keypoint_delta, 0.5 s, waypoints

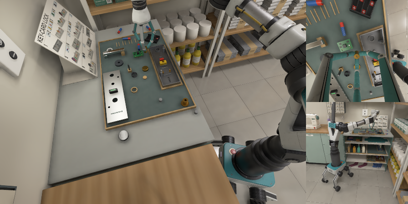R -78 523 679, 0 100 -1, 83 -1 -56, 15, tips 0 -14 199, 11 6 200, -13 7 199. Base. Camera 1466, -6 84 53, 100 7 0

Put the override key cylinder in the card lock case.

R561522549521500495490499502t500509497i485492494m514493495 B500500500
